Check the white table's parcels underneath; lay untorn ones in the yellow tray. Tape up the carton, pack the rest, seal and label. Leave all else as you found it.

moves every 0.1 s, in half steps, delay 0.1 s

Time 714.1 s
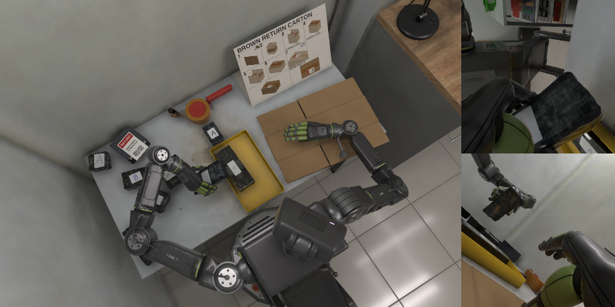C573 R548855368417555503445418484096t516486621i521606624m504606625r487607622l472604602e637844310 L461829323565571526471492595072t516494625i521404627m504410625r487407621l473405607e410799264

L495522462488500528500
L495534446483500541500e493478484
L493544433480500549500i500518501
L493546429480500553500
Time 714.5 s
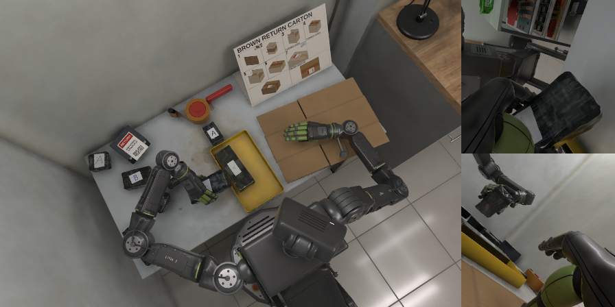C573 R548855368417556503445418484096t516486621i521606624m504606625r487607622l472604602e637844310 L459837313545587518473494596072t516494625i520404627m504410625r487407621l473405607e409797261

L494548431478502552500
L495550434479502551500
L497558447484500539500
L497568466489500526500e505516512
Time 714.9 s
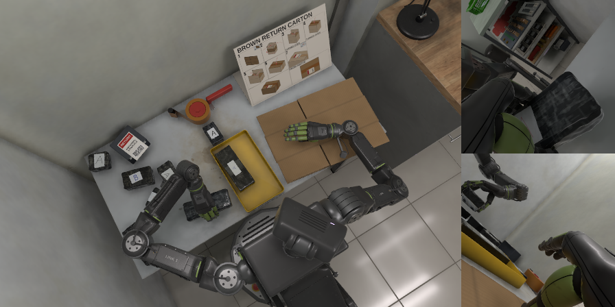C573 R548855368417555503445418484096t515487621i521606624m504606625r487607622l472604602e637844310 L456849298509600504475498597072t516494625i521404627m504410625r487407621l473405607e409796261

L497574482495500513500t502463494i499518501
L498568492
L499554497500500500500
L500534500
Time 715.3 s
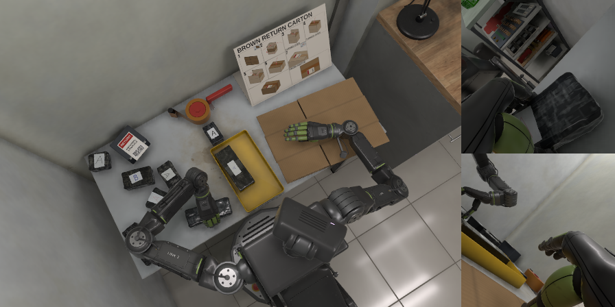C573 R548855368417555503445418484096t515486621i521606624m504606625r487607622l472604602e637844310 L456865295500600500474500597072t514494625i521404627m504410625r487407621l473405607e409801263

L500516500
hold
Lt505463494i499517501
Li499518501
hold
Lt502481499i499508501m500501500
Lt499500500i500499500m499500500
Lt500502500i500498500m500498500r500498500l500498499
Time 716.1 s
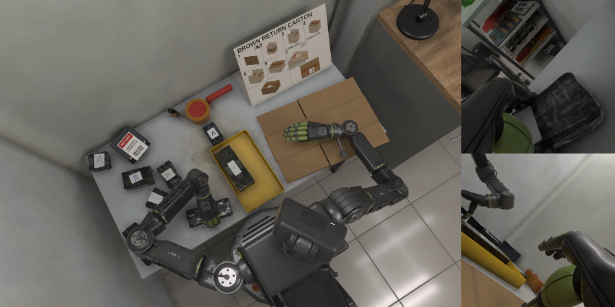C573 R548855368417555503445418484096t515486621i521606624m504606625r487607622l472604602e637844310 L456868295500600501475499597073t514495625i521404627m504410625r487407621l473405607e410804263

Lt500503500m500495500r500495500l500496498
Lt501512499i500496499m500490500r500492500l500493497
Lt501513499i500493498m500488500r500495500l499496498
Lt501508499i500491497m500490500l499499500
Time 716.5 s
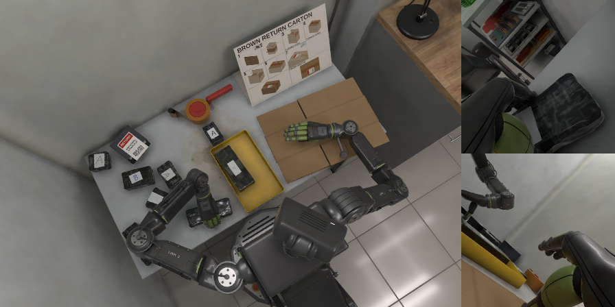C573 R548855368417555503445418484096t515486621i521606624m504606625r487607622l472604602e637844310 L456868295500600500475500597081t514501624i521403627m504407625r487402622l473401605e410804263

Lt501500500m500493500
L501492498t500497501i500497499
L501476498t500497501m500498501
L498452499i500499500m500503501
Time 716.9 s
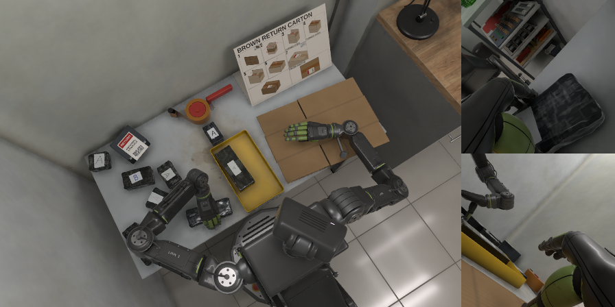C573 R548855368417555503445418484096t515486621i521606624m504606625r487607622l472604602e637844310 L456867295500600500475500597096t515508624i521397625m504396625r487400622l472400605e410804263

L497428501i500503501m500504500e497458498
L496422500500494500500i500505501m500504500e495456492
L493432496500484500500i500505501
L486456492498470499500
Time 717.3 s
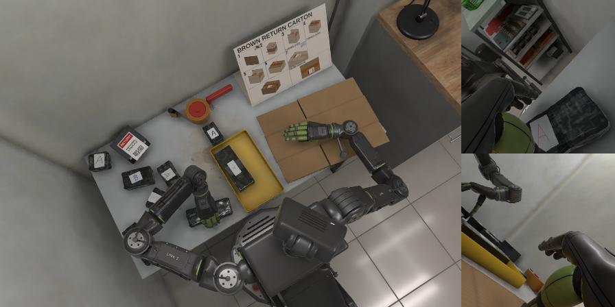C573 R548855368417555503445418484096t515486621i521606624m504606625r487607622l472604602e637844310 L456854295500600501473499596092t515506625i521398625m504400625r487400622l472400605e409796262

L478480490500456500500
L474494489500446500500
L474498489500442500500
L474500489500442500500
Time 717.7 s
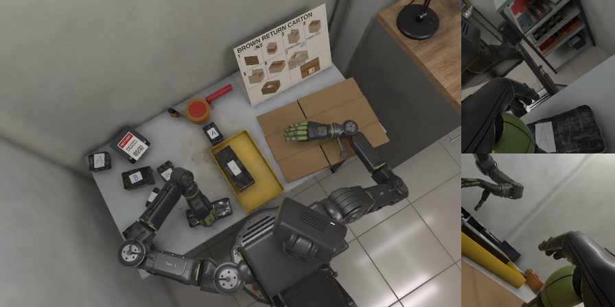C573 R548855368417555503445418484096t515486620i521606624m504606625r487607622l472604602e637844310 L452848293500600500445499583090t515505625i521401626m504400625r487400622l472400605e406795251

L472500488500444500500e490496434
L473500486500444500500e492496430
L475498487500442500500e497500431
L475498487500442500500e501502431
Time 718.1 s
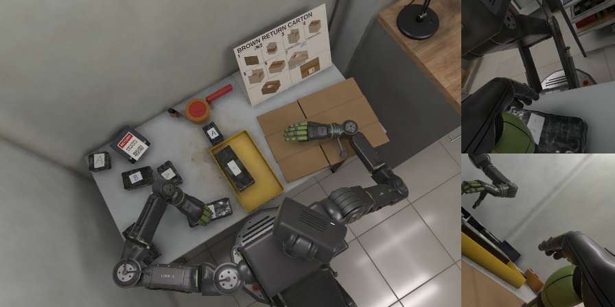C573 R548855368417555503445418484096t515486620i521606624m504606625r487607622l472604602e637844310 L446848290500600500415500552090t515505625i521401626m504400625r487400622l472400605e404794237

L474498489500442500500e504500430
L474500489500444500500e508500431
L474500489500444500500e512500433
L474500489500442500500
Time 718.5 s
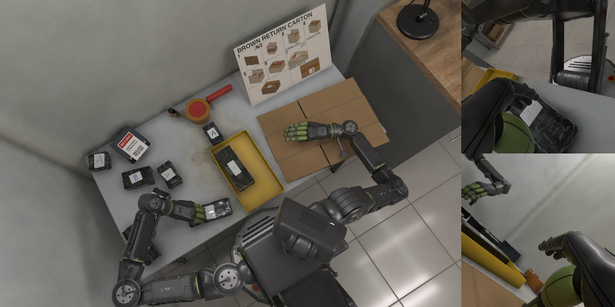C573 R548855368417555503445418484096t515486620i521606624m504606625r487607622l472604602e637844310 L440848288500600500401500510090t515505625i521401626m504400625r487400622l472400605e405795221

L473500486500442500500
L475498487500444500500
L474498489499444502500
L474498489499442502500
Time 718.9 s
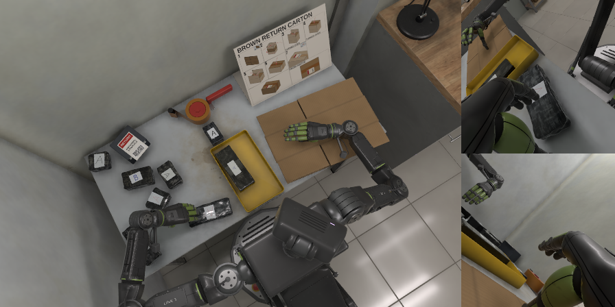C573 R548855368417555503445418484096t515486620i521606624m504606625r487607622l472604602e637844310 L434848285500600500406500466090t515505625i521401626m504400625r487400622l472400605e409795206

L474500489500442500500
L474500489500444500500
L474498489500444500500
L476498490500442500500e531502451
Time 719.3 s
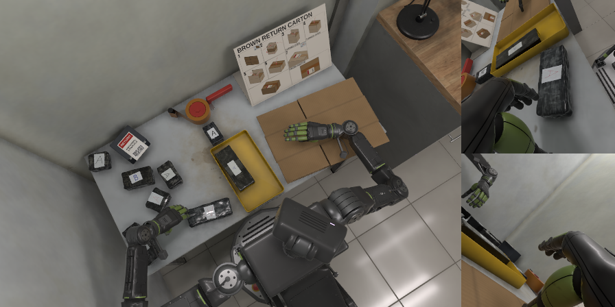C573 R548855368417555503445418484096t515486620i521606624m504606625r487607622l472604602e637844310 L428848282500600499429500429090t515505625i521401626m504400625r487400622l472400605e415795194

L475500492501442503500e529504455
L474500489499444502500e529502459
L474498489500444500500e526498464
Rt501499500 L473498491500442500500e524496468
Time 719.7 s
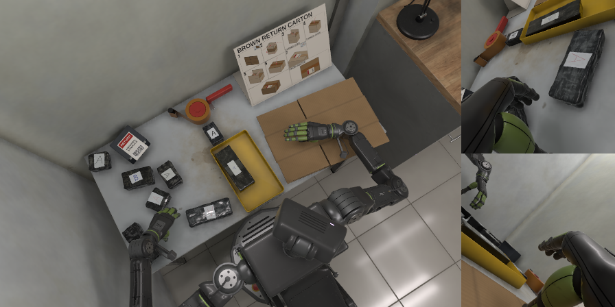C573 R548855368417555503445418484096t514486620i521606624m504606625r487607622l472604602e637845310 L423848280500600500466500406090t515505625i521401626m504400625r487400622l472400605e422795184

L473500491500442500500e521496473
L474500489500442500500e519498479
L476500490500442500500e514500485
L476500490499442502500e508500491
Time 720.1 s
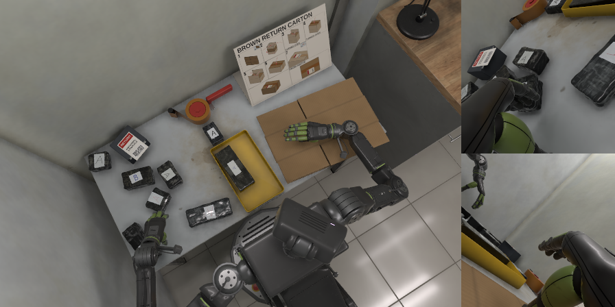C573 R548854368417555503445418484096t515485620i521606624m504606625r487607622l472604602e637844310 L417848277500600500510500400090t515505625i521401626m504400625r487400622l472400605e427794179

L473498491499442502500e502500497
L473498491500442500500e496502502
L473500491498442499500e491502507
L473500491498442499500e486502512
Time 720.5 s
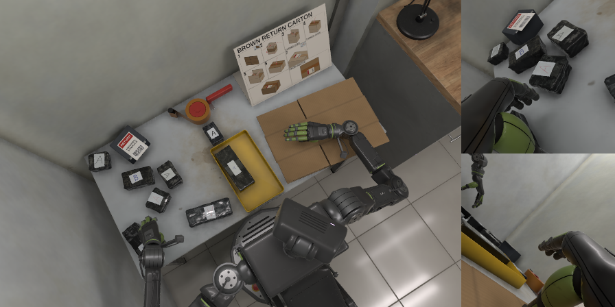C573 R548854368417555503445418484096t515485620i521606624m504606625r487607622l472604602e637844310 L411848275500600500551500414090t515505625i521401626m504400625r487400622l472400605e428795177

L473500491500442500500e481502517
L475500492499442502500e477500523
Rt501499500 L473500491499442502500e471500529
L473500491498442499500e471500534
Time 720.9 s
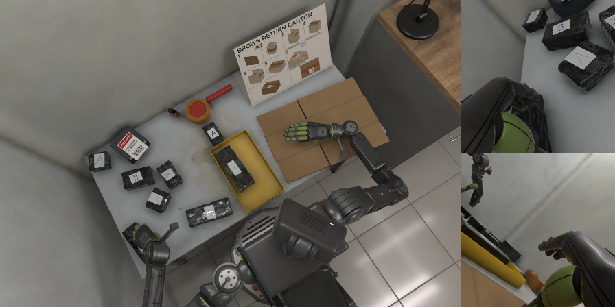C573 R548854368417555503445418484096t515485620i521606624m504606625r487607622l472604602e637844310 L405848272500600500583500444090t515505625i521401626m504400625r487400622l472400605e425795181

L473498491498442499500e470500538
L473500491499442502500e471500541
L473500491499442502500e471502541
L481500493498456499500
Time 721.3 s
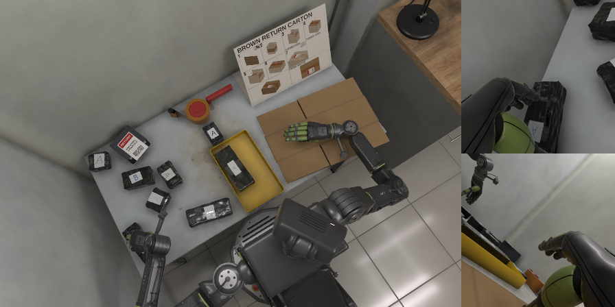C573 R548854368417555503445418484096t515485621i521606624m504606625r487607622l472604602e637844310 L400848269500600501599500486090t515505625i521401626m504400625r487400622l472400605e418795189

L491498499498480499500
Rt501499500
L500500500
hold
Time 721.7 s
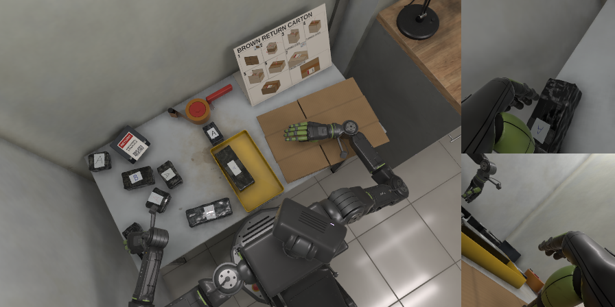C573 R548854368417556503445418484096t515485621i521606624m504606625r487607622l472604602e637844310 L397848268500600500600500506090t515505625i521401626m504400625r487400622l472400605e415795193

Rt502499499 L494500499500486500500
L482500494500464500500
L475500492499448502500
L473500491499442502500
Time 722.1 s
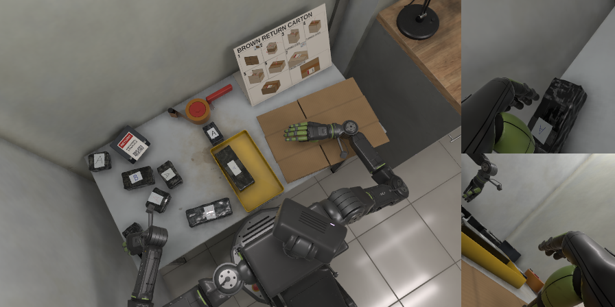C573 R548854368417556503445418484096t515485620i521606624m504606625r487607622l472604602e637844310 L395848267500600501598500519090t515505625i521401626m504400625r487400622l472400605e414795196

L475502492500446500500
L477508491498452499500
L483514493497464501500
L490518497499480502500
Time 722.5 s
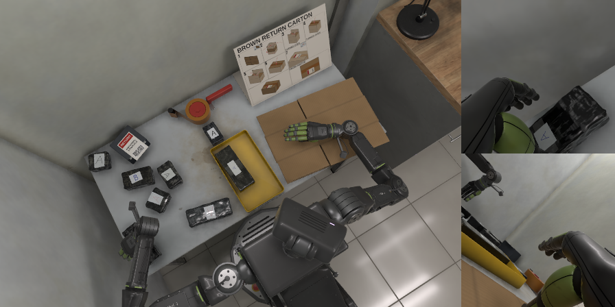C573 R548854368417555503445418484096t515485620i521606624m504606625r487607622l472604602e637844310 L390849265500600501583499556090t515505625i521401626m504400625r487400622l472400605e410796203

L497514498500492500500
L500506500
hold
L502500501500500500500
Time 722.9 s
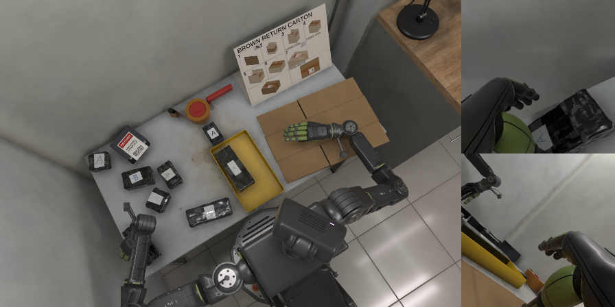C573 R548854368417555503445418484096t515485620i521606624m504606625r487607622l472604602e637844310 L389852265500600500577500564090t515505625i521401626m504400625r487400622l472400605e410796205

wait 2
L499498502
L499502502
L496516500500498500500
L494534499
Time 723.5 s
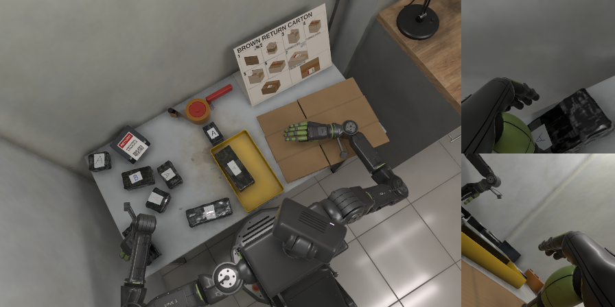C573 R548854368417555503445418484096t515485620i521606624m504606625r487607622l472604602e637844310 L389853265500600500577500564090t515505625i521401626m504400625r487400622l472400605e410796205

L496546500500498500500
L497552501
L500548500e493500512
L500538500
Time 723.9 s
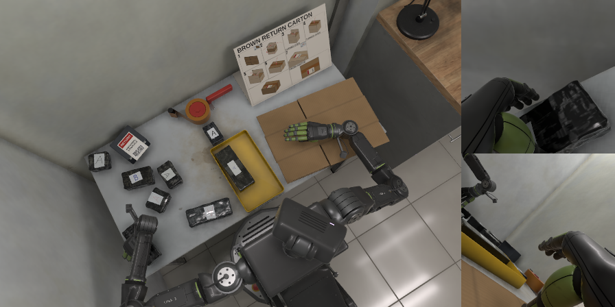C573 R548854368417555503445418484096t515485620i521606624m504606625r487607622l472604602e637844310 L388863265500600500576500565090t515506625i521401626m504400625r487400622l472400605e409798207

L500520500
hold
hold
hold
hold
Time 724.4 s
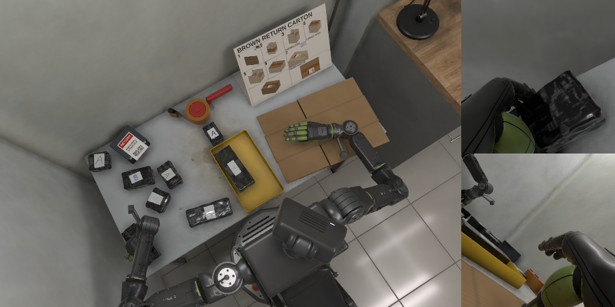C573 R548854368417555503445418484096t515485620i521606624m504606625r487607622l472604602e637844310 L388867265500600500576500565090t515506625i521401626m504400625r487400622l472400605e409798208

hold
L501498503
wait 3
Lt500496500i500503500m500505500r500505500l500503502
hold
Lt500496500i500503500m500505500r500505500l501504502
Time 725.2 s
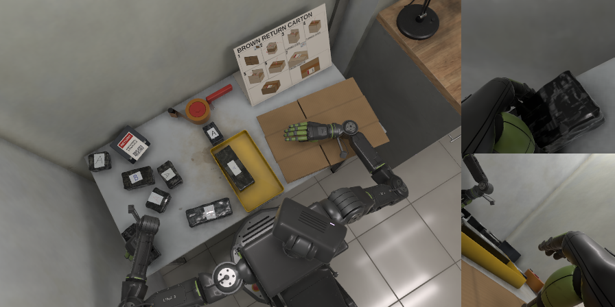C573 R548854368417555503445418484096t515485620i521606624m504606625r487607622l472604602e637844310 L388867265500600500576500565088t515505625i521402626m504401625r487401622l472401605e408798208

Lt500497500i500503500m500505500r500505500l500505502
Lt500497500m500505500r500505500l500505502
Lt500497500i500503500m500505500r500505500
Lt500497500i500503500m500505500r500505500l500507501
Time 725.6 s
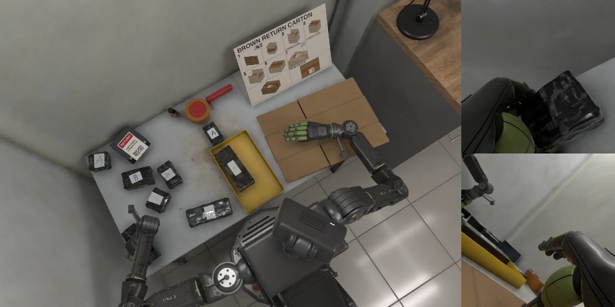C573 R548854368417555503445418484096t515485620i521606624m504606625r487607622l472604602e637844310 L388867265500600500576500565077t515500625i521406626m504408625r487408622l472408608e408798208

Lt500497500m500505500r500505500l500501500
Lt499502500i500503500m500505500r500505500
Lm500505500r500505500
Rt501499500 Li500503500m499500500r500505500
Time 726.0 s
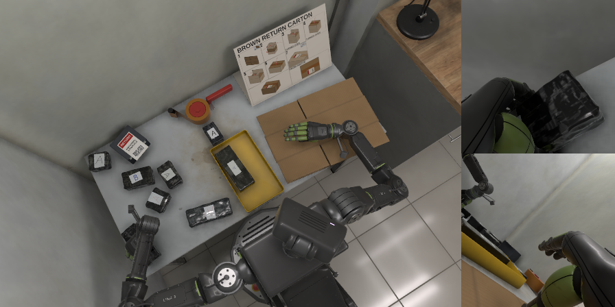C573 R548854368417555503445418484096t515485620i521606624m504606625r487607622l472604602e637844310 L388867265500600500576500565071t515498625i521409626m504414625r487414622l472411609e408798208

Lt500501500m500499500r500501500
Lt500501500i500503500r500499500
hold
Lt500501500i500503500
Lt500501500
Li500503500
Lt500501500
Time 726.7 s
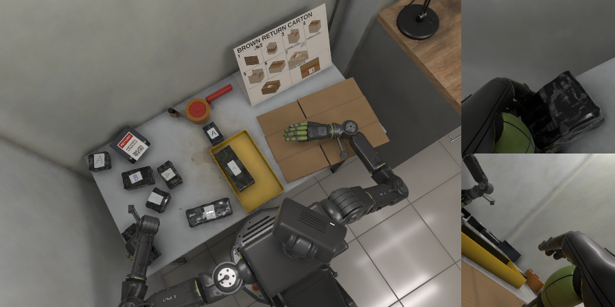C573 R548854368417556503445418484096t515485620i521606624m504606625r487607622l472604602e637844310 L388867265500600500576500565073t515503625i521415626m504414625r487416622l472410609e408798208

Lt500495501i500501500m500502500r500501500l500502501
Lt501480501i500508499m500505499r500502500l500503501
Lt501466499i500515498m500509498r501504500
Lt501465497i500519497m500510498r501506500l500501500
L499490502t501467496i500522497m500513498l500501500
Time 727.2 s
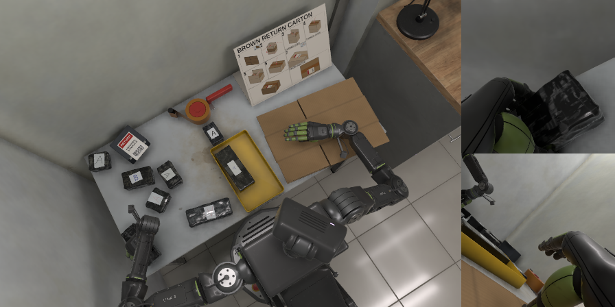C573 R548854368417556503445418484096t515485620i521606624m504606625r487607622l472604602e637844310 L388867265500600500576500565065t516496625i521416625m504416625r487416622l472413610e408798208

L499474502r500506499l500502500
L501450503r500506499l500501500
L506428506502502497500t500467496l500501500
L521420524506506490500
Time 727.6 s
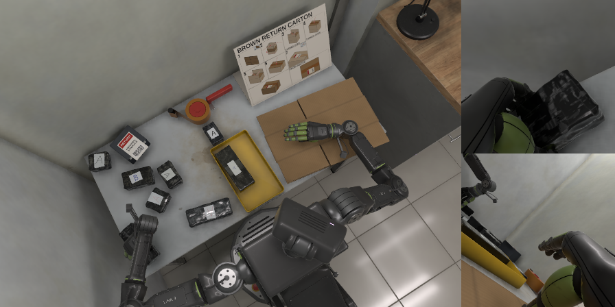C573 R548854368417556503445418484096t515485620i521606624m504606625r487607622l472604602e637844310 L388860265501600501576499565064t516496625i521417625m504417625r487417622l473414609e409797207

L542430543513510478500
L560442563518514469500
L572448575522518462500
L578452581524520459500
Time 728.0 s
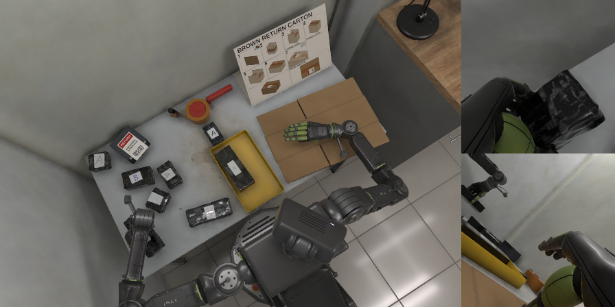C573 R548854368417556503445418484096t515485620i521606624m504606625r487607622l472604602e637844310 L399845276519598511579478557064t516496625i521417625m504417625r487417622l473415610e408795208

L579454582525520457500
L579454582525520457500t499467496l500501500
L577456582524520459500e492488542
L567462572521518464500e493490540
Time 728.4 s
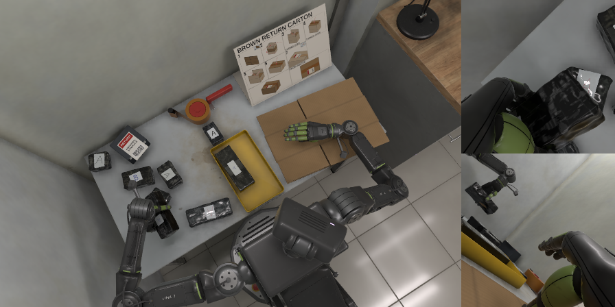C573 R548854368417556503445418484096t515485620i521606624m504606625r487607622l472604602e637844310 L418835294550583523575445537064t516496625i521417625m504417625r487417622l473415610e406793216

L552470554518512473500e495496527
L532482533512506484500e498496515
L512492514505502491500
hold
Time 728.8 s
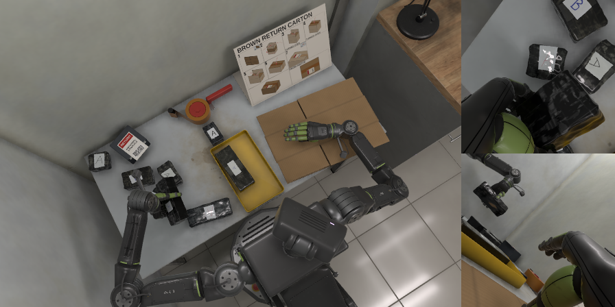C573 R548854368417556503445418484096t516485620i521606624m504606625r487607622l472604602e637844310 L428829304565571526567430524064t515496625i521417625m504417625r487417622l473415609e405791223

hold
hold
hold
Lt498467496r501506499l500501500
L498500499
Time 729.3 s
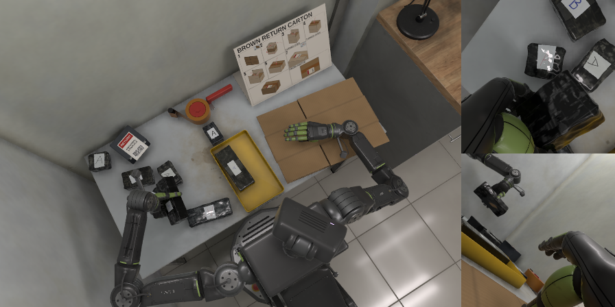C573 R548854368417556503445418484096t515485620i521606624m504606625r487607622l472604602e637844310 L428829304566570527566429524064t515496625i521417625m504417625r487417622l473415609e405791223

hold
hold
hold
L505504519496498507500
L511512541491494515500
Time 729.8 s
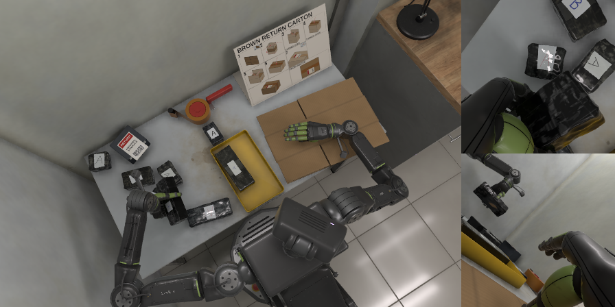C573 R548854368417556503445418484096t515485620i521606624m504606625r487607622l472604602e637844310 L428829304566570527566429524064t514496625i521417625m504417625r488417621l473416609e405791223

L519524569485488526500
L525532591480482534500
L530538603475480539500
L529538608476482541500e552462672
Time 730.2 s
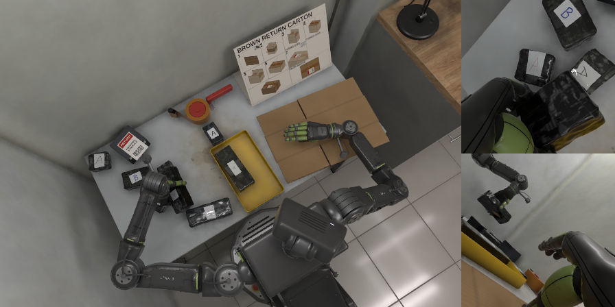C573 R548854368417556503445418484096t515485620i521606624m504606625r487607622l472604602e637844310 L431835318550583523575445538064t514496625i521417625m504417625r488417621l473416609e405790244

L529540608476482541500t501466496m501512498r500506500l500501500e577448669
L527538607477480542500e602456662
Rt500499499 L525542599479480539500e619480649
L521544587481484535500e625508627
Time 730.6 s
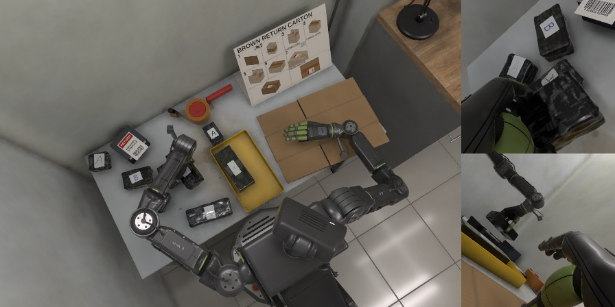C573 R548854368417556503445418484096t516486621i521606624m504606625r487607622l472604602e637844310 L436845341520598510580478557064t515496625i521417625m505417625r488417622l473416609e421782281

Rt499498499 L515556558487490525500e595536586
L509564531495494513500e559546549
L501562510
L497552501
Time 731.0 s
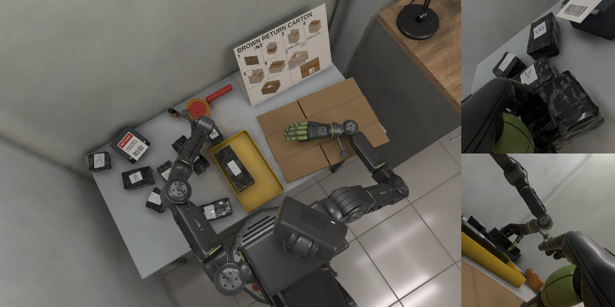C573 R548855368417556503445418484096t517487621i521606624m504606625r487607622l472604602e637844310 L439858355500600500576500565064t515496625i521417625m505417625r487417622l473416609e441787301

L497536498
L501520498
Rt499498500 L501506498
L499500497
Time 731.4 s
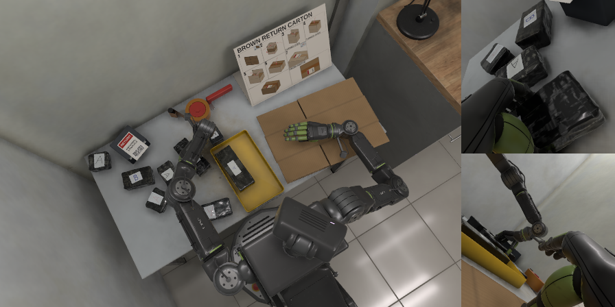C573 R548855368417556503445418484096t516486620i521606624m504606625r487607622l472604602e637844310 L439867356500600500576500565064t515496625i521417625m505417625r487417622l473416609e443793303

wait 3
Rt498499499
hold
L499498497
hold
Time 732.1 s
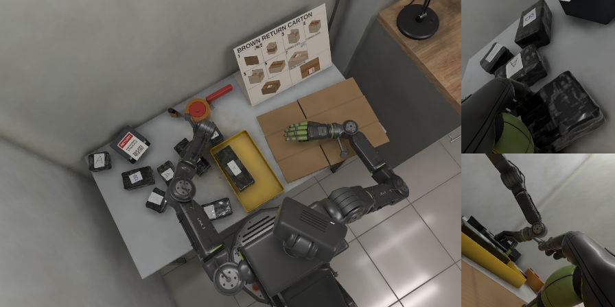C573 R548855368417556503445418484096t515486621i521606624m504606625r487607622l472604602e637844310 L439867355500600500576500565064t515496625i521417625m505417625r487417622l473416609e443793302

hold
Lt501474498i499515498m500509498r500505499l500501500
Lt500491501i500505500m500503500r500502500
Lt500501500i500499500m500499500r500499500l500499500
Lt500503500i500497500m500497500r500496500l500497500
Lt500504500i500495500m500495500r500494500l500494500
Lt500510499i500487500m500483500r500485500l500488497
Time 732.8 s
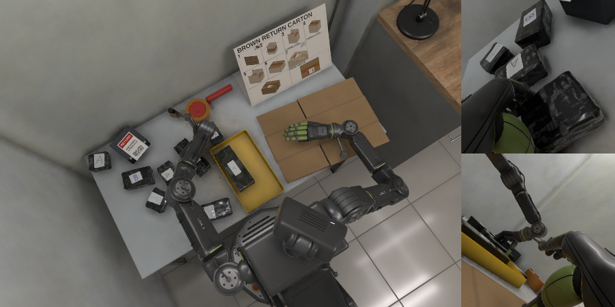C573 R548855368417556503445418484096t515486621i521606624m504606625r487607622l472604602e637844310 L439867355500600500576500565070t515499625i521414625m504415625r487415622l473414609e442793302

Lt500512498i500486500m500486500
Lt500506499i500491499m500492499l499492497
L499496497t500498501i500498500
L499482497t500495501
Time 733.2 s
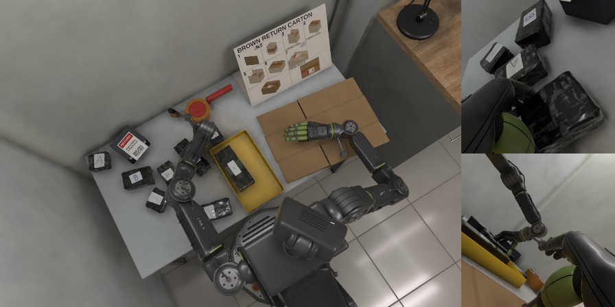C573 R548855368417556503445418484096t515486621i521606624m504606625r487607622l472604602e637844310 L439867355500600500576500565094t515510623i521401625m504401625r487401622l473403606e442793302

L498466499
L498442499
L496426495
L480430483500502500500
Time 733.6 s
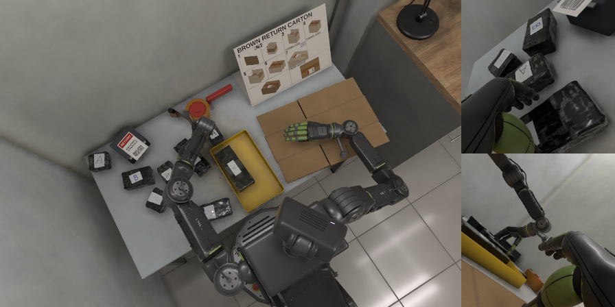C573 R548855368417556503445418485096t515486621i521606624m504606625r487607622l472604602e637844310 L439857355500600501576499565089t515505624i521401626m504401625r487401622l472402606e441789301

L459446467500506500500e462452466
L435468445500508500500
L418490431498512499500
L418506431498512499500
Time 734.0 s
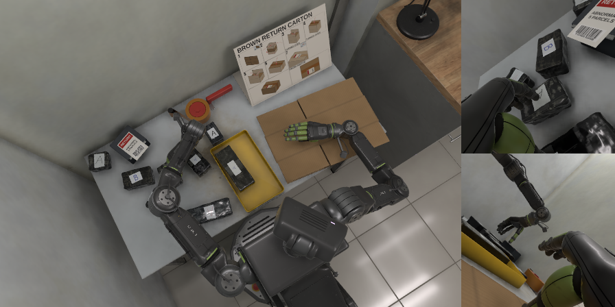C573 R548855368417555503445418484096t515487621i521606624m504606625r487607622l472604602e637844310 L428848346500600501579500561089t515505624i521401626m504401625r487401622l472402606e432780293

L431512440500510500500
L457516463
L481518484
L494512494
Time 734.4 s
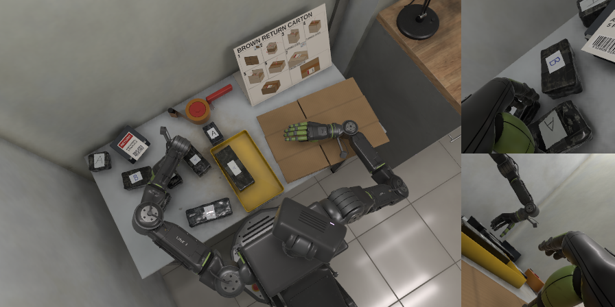C573 R548855368417556503445418484096t514486621i521606624m504606625r487607622l472604602e637844310 L416851336500600501583499556089t515505624i521401626m504401625r487401622l472402606e421779280

hold
hold
Rt500498499
L500502500
L496516502
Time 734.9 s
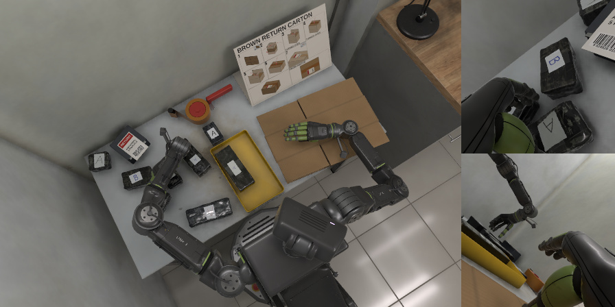C573 R548855368417556503445418484096t515486621i521606624m504606625r487607622l472604602e637844310 L415852336500600500583500556089t515505624i521401626m504401625r487401622l472402606e420780280

L494532503500498500500e506512510
L495544501
L497546501
L498542499
